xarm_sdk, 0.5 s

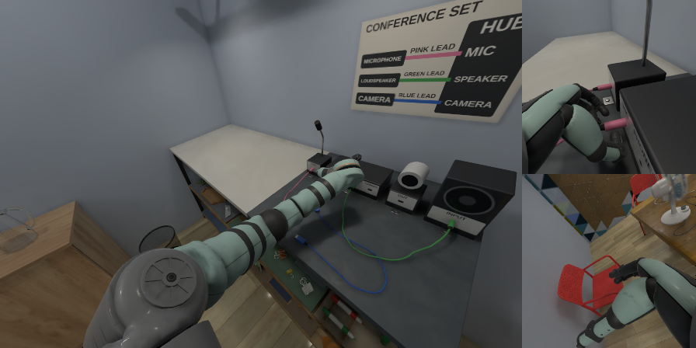R 149 -401 454, 91 -30 -29, -39 -83 -39, 81, tips 13 -10 103, 18 89 104, 3 90 105. L 717 371 36, 62 11 -78, 16 -99 0, 16, tips 13 -19 91, 14 -59 92, 5 -37 59. Base. Head 49 27. Camera 160 70 502, 48 67 -56, 74 -65 -15
right.set_servo_cartesian([149.1, -401.3, 454.0, -126.2, -60.9, -75.4])
right.set_gripper_position(850)
right.move_thumb(12.6, -10.4, 103.3)
right.move_index(17.8, 89.0, 104.3)
right.move_middle(3.4, 89.6, 105.3)
left.set_servo_cartesian([716.9, 371.2, 35.8, -179.8, -38.9, 9.3])
left.set_gripper_position(170)
left.move_thumb(13.3, -19.3, 90.8)
left.move_index(14.0, -58.8, 91.6)
left.move_middle(5.4, -37.2, 58.9)
base.move(0.0, 0.0, 0.0)
head.move(49.1, 26.9)

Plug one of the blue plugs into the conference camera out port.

right.set_servo_cartesian([149.0, -401.3, 454.1, -126.1, -60.8, -75.5])
left.set_servo_cartesian([656.9, 368.6, 94.7, -179.7, -41.9, -3.5])
left.set_gripper_position(144)
left.move_thumb(13.7, -21.3, 90.3)
left.move_index(14.0, -57.8, 91.7)
left.move_middle(5.4, -36.8, 61.6)
head.move(49.0, 26.8)
